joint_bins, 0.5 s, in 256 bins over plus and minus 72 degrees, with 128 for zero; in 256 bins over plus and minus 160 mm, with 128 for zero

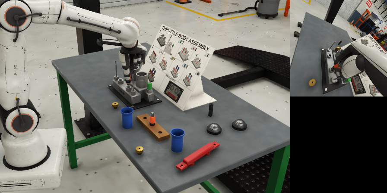R joints -25 1 112 26 60 -93, 461 330 129, 0 4 -100, 18 98 4, 12, tips 21 49 177, 34 82 178, 8 83 178, -15 61 79, -31 60 72. Torso joints 360. Base. Camera 401 -1045 764, 9 87 -48, 99 -10 0

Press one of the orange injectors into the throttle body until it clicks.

127 128 129 127 125 129 0 128 128 128 128 128 128 128 128 128 128 128 128 128 128 128 128 128 128 128
